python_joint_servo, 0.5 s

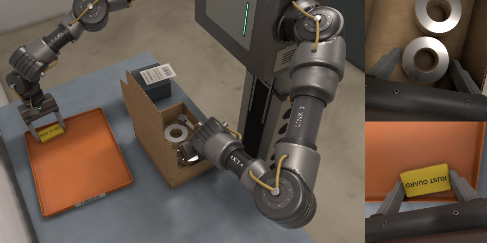R joints 80 3 -131 21 -52 45 32, 684 -204 878, -3 24 -97, 100 9 -1, 78. L joints 64 42 -99 130 -49 -28 73, 328 121 889, 2 -47 -88, -100 -4 0, 89. Torso joints 826. Base. Camera 675 690 1805, -32 -57 -76, -86 51 -2
right.servo_j([1.388, 0.048, -2.294, 0.374, -0.914, 0.794, 0.555])
right.gripper.move(0.078)
left.servo_j([1.110, 0.736, -1.731, 2.272, -0.861, -0.486, 1.276])
left.gripper.move(0.089)
torso.move(0.826)
base.move(0.000, 0.000, 0.000)

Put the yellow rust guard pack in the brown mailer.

right.servo_j([1.466, 0.205, -1.949, 0.675, -1.120, 0.462, 0.483])
right.gripper.move(0.069)
left.servo_j([1.250, 0.744, -1.710, 2.388, -0.976, -0.413, 1.434])
